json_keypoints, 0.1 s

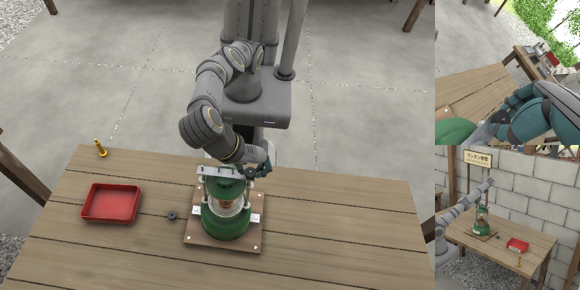R 548 56 291, 0 0 -100, -24 97 0, 21, tips 17 22 104, 18 56 105, 3 55 105. Base. Camera 908 44 868, -59 -11 -80, -15 99 -2
{"arm": {"points": [547.1, 56.4, 411.4, 552.6, 36.0, 291.5, 542.7, 76.2, 291.3], "thumb": [16.5, 22.0, 104.3], "index": [17.7, 56.5, 105.4], "middle": [2.6, 55.5, 104.8]}, "base": [0.0, 0.0, 0.000]}

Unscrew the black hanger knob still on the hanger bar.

{"arm": {"points": [548.0, 56.2, 411.3, 548.6, 33.8, 291.4, 547.1, 77.9, 291.3], "thumb": [14.9, 20.8, 104.1], "index": [17.3, 56.6, 105.2], "middle": [2.6, 57.4, 104.8]}}
